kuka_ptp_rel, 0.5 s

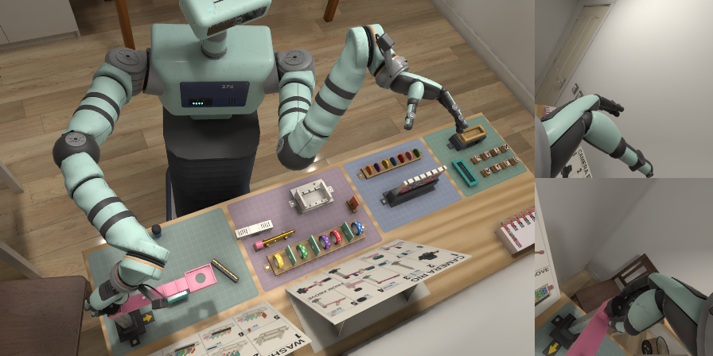R joints 105 43 -84 57 114 -128 151, 656 -259 255, 1 -1 -100, 28 -96 1, 29, tips 11 19 104, 18 61 106, 3 60 105. L joints 105 8 33 110 -6 -122 99, 492 348 659, 99 -6 -12, -6 -100 -3, 81, tips 13 10 103, 18 -89 104, 3 -89 105. Torso joints 225. Base. Camera 854 -73 1172, -46 19 -87, 13 98 14

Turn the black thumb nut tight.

R: PTP_REL {A1 1.28, A2 -5.57, A3 -2.60, A4 -10.77, A5 6.68, A6 -5.59, A7 7.76}
R: GRIP(13.8)
R: SET_thumb({thumb_x 0.2, thumb_y -3.1, thumb_z 1.2})
R: SET_index({index_x -0.2, index_y 2.2, index_z 1.3})
R: SET_middle({middle_x -0.2, middle_y 0.3, middle_z 0.3})
L: PTP_REL {A1 0.07, A2 0.02, A3 0.06, A4 0.12, A5 0.04, A6 -0.11, A7 -0.08}
